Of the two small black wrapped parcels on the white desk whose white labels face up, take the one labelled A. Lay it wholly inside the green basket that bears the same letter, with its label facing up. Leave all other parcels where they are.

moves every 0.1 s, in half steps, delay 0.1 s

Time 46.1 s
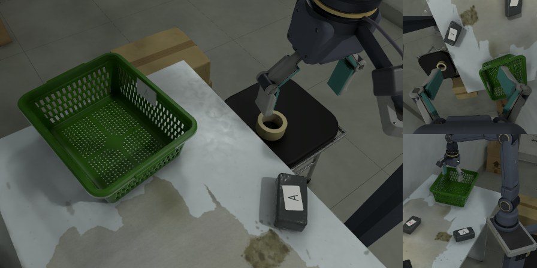C553 R535577325499600501407499462096e601499355

hold
R502506502
R508518503500502500500
R515538509500506500500
R522560514498512498500
R525580517498516498500
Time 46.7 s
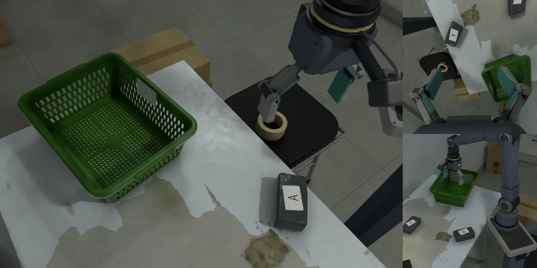C553 R538583326499600500406499465096e601499356

R528592515498520498500
R526598515499522496500
R524598515499524494500
R522598514501524492500
R518600512501526492500
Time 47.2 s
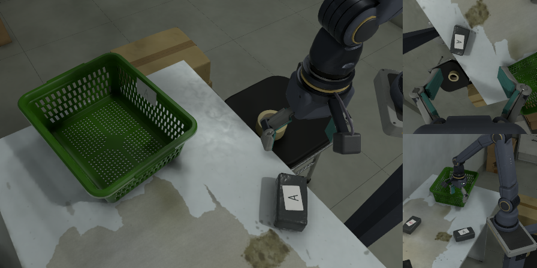C553 R545613331505600500401505487096e590502351

R517600509501526492500
R515600507501524494500
R517600507500522498500
R523598508498520502500
R533588508495518507500
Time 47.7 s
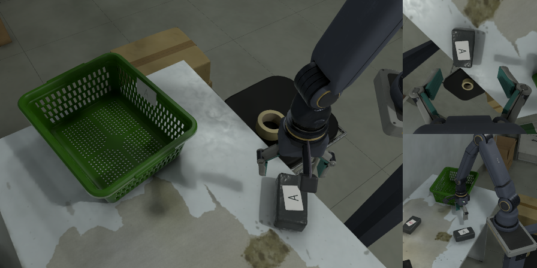C553 R550641333509600498401509510096e567514344

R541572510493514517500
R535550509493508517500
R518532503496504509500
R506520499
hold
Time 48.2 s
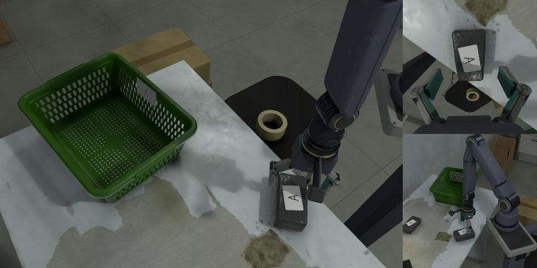C553 R557654334499600494402500517096e556523343

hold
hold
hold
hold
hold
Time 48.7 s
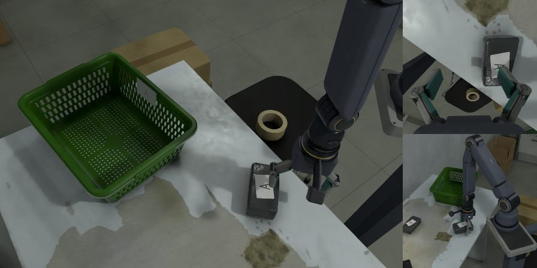C553 R557654334499600494402500517096e556523343

hold
hold
R491498506496500501500
R481496515494500501500
R469492525487500502500
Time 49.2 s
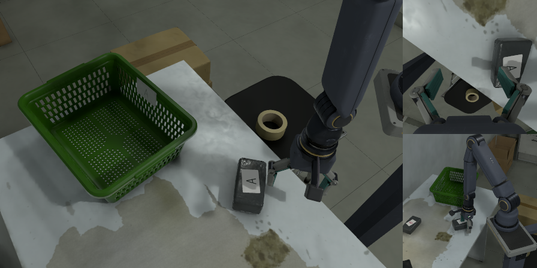C553 R555654336499600491402500517096e555523348

R455490532481500503500
R446488539475500503500
R441490542471500505500
R440498538471500505500
R445506533477502506500
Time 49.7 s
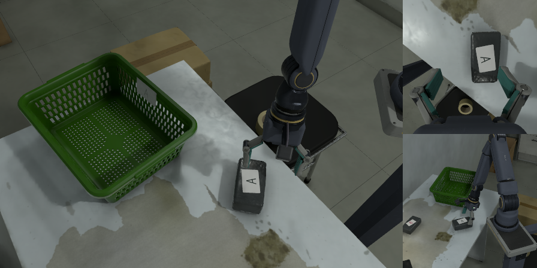C553 R541652346495595469401501517096e555527386

R462512517485502503500
R481516503
R494512499498500502500
hold
hold
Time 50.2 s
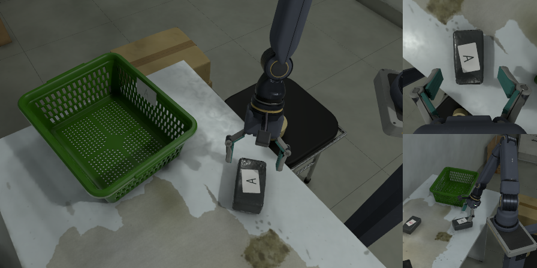C553 R535654348493592462401500517096e555534396

hold
R501508494
R502520488
R499534482500502500500
R498544477
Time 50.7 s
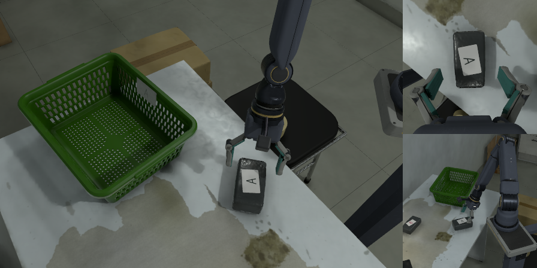C553 R535659345493592462402500518096e551537394

R498544477
R497538481502500500500
R497528485
R498520489
R499510496
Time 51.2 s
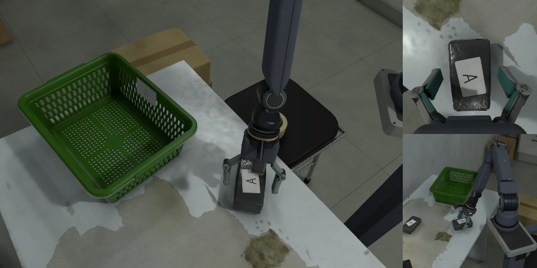C553 R535668341493593463402500518096e544546388

hold
R500500500
R500500500500500500460
R500500500500500500460
R500500500500500500460
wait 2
R500500500500500500460
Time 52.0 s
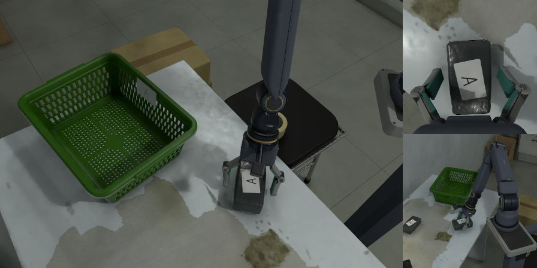C553 R535669341493593463402500518089e543546388

R500500498500500500460
R500500498500500500462
hold
hold
hold
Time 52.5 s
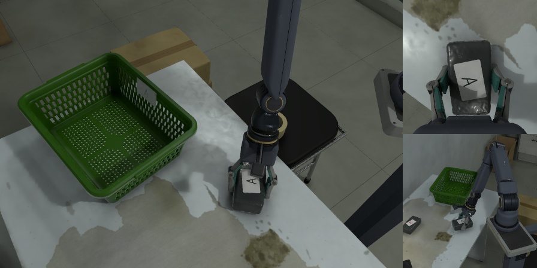C553 R535669340493593463402500518068e543546388

hold
R500498502
R500490502
R496476501
R491452502
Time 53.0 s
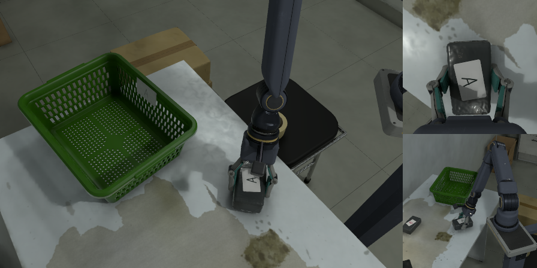C553 R534666341493593463402500518067e545544388

R487432506
R482426507500508500500
R480432509502514498500
R482450509502514498500
R487472504500510498500
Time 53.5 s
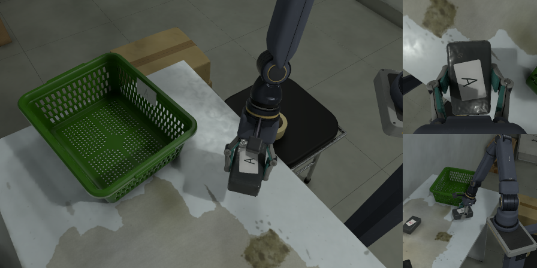C553 R530648343491593465403500526067e555528387

R493488503
hold
R498500500
hold
hold
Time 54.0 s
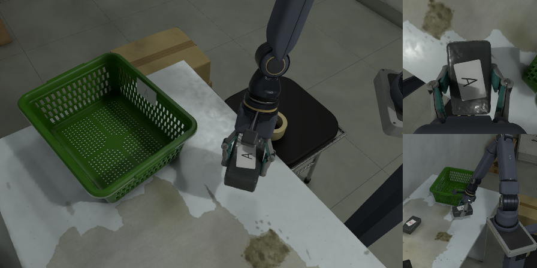C553 R529647343490593465404501528067e556527388

hold
R495490503502504498500
R489478506502510498500
R475464512502518498500e520468477
R462454517505526497500e526462468
R451454521505530495500e523466466
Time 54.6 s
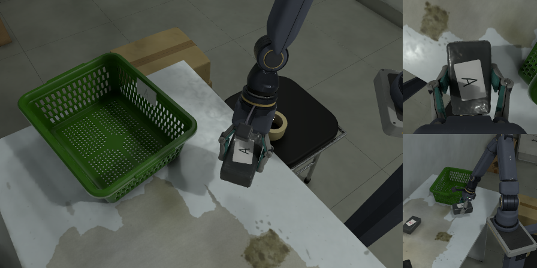C553 R525641345488594468407501538067e560521383

R447458525507532495500e517474464
R443464524507534497500e508482467
R442472526504536499500e502490468
R442478526504536499500e496496469
R442482526504536499500
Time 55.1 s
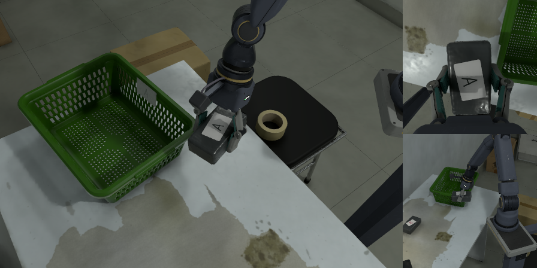C553 R510631352483596477424502565067e562517374

R442488528504536501500
R442492528504536501500
R442494526504534501500
R442496526504534503500
R442500526504536503500
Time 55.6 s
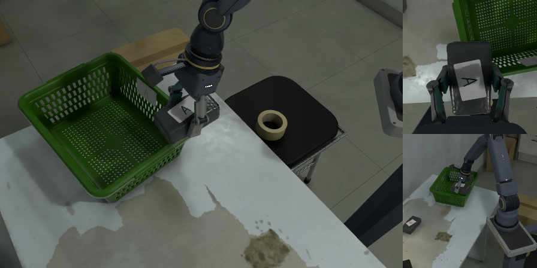C553 R495629358478597486448500585067e558519369

R442500526501536504500
R440498528501536504500
R440500528501534504500
R440500528501534506500
R438500529501536506500
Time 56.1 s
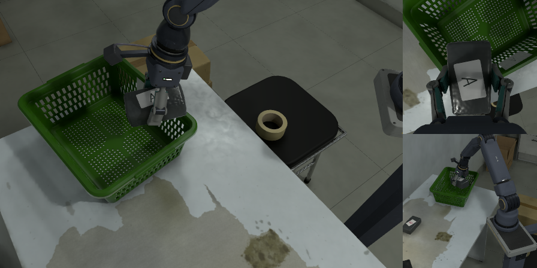C553 R479629366473596496479498598067e551526363

R435502531501536508500
R435508531501534508500
R431518532501534508500
R429530532499534508500
R436552529498534510500
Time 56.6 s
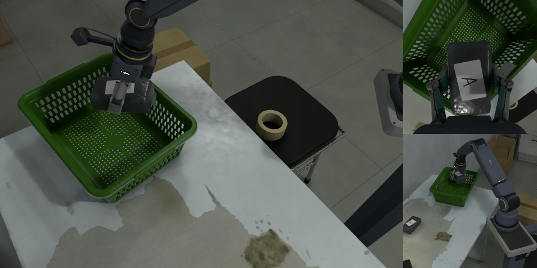C553 R459632375467594508517498599067e540543358

R446572527498530510500
R464588518499518508500
R482594511
R493588505
R500574502500500500500
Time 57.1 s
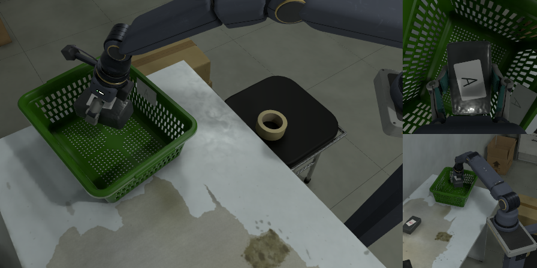C553 R448651380464592513534500594067e533562359

R502556502
R502542502
R500532500
R500522500
R502512500
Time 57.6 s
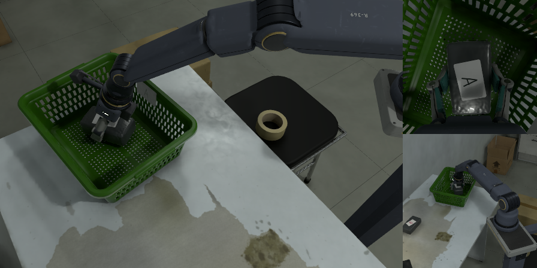C553 R448667380464592513534500594067e531575361

R500502500
hold
hold
R500500500500500498529
hold
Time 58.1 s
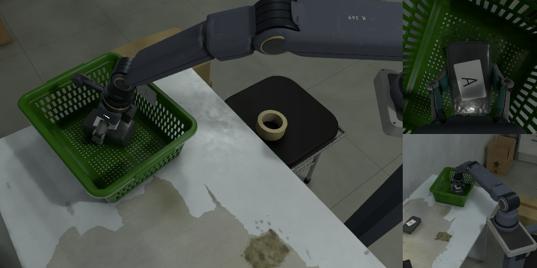C553 R448668380464593513534500594067e531576361

hold
hold
hold
hold
hold
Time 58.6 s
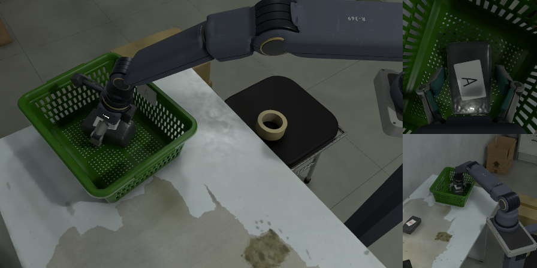C553 R448668380465593513534500594094e531576361

hold
R500494500
R500484500
R500466500
R500446500
